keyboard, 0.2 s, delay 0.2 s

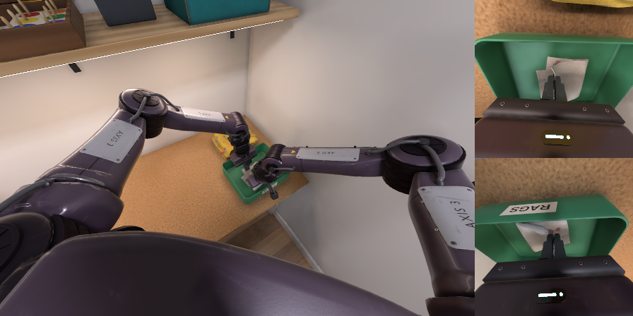R 89 663 349, -6 94 33, -85 12 -51, 3. L 46 662 420, 19 98 -4, 85 -15 50, 2. Base. Camera 727, 0 81 59, 100 0 0

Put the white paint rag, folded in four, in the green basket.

R> a3 f11 s2 z3 L> a4 f10 s2 x2
